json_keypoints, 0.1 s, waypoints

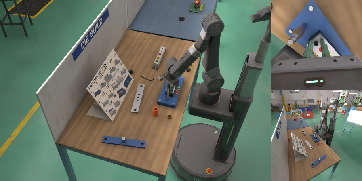R 324 75 83, 1 0 -100, 81 -59 1, 22. Base. Camera 82 1444 1493, 24 -65 -72, -95 -32 -2
{"arm": {"points": [323.5, 75.3, 203.4, 307.6, 87.3, 83.2, 341.2, 62.6, 83.5]}, "base": [0.0, 0.0, 0.000]}

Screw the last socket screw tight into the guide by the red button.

{"arm": {"points": [324.0, 75.4, 204.1, 303.9, 74.6, 84.0, 345.6, 75.9, 84.2]}, "base": [-0.1, 0.4, 0.000]}
